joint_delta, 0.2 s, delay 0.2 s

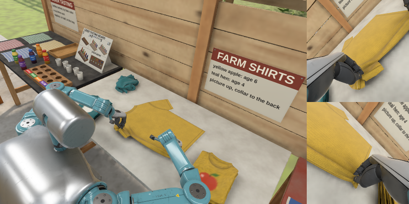R joints 97 41 -85 104 54 -77 67, 599 -166 25, -9 0 -100, 100 -1 -9, 0, tips 12 44 122, 19 55 125, 3 56 125. L joints 104 48 -89 125 55 -82 78, 527 167 57, -3 0 -100, -100 1 3, 0, tips 13 -48 121, 22 -52 125, 4 -51 124. Torso joints 164. Base. Camera -28 -536 906, 61 51 -60, 66 -75 4

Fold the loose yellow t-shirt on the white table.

R512482510453551487460500t507525488i501481491m501489495 L533473513423554506445500t505479489i497520490m500508496 B500500500
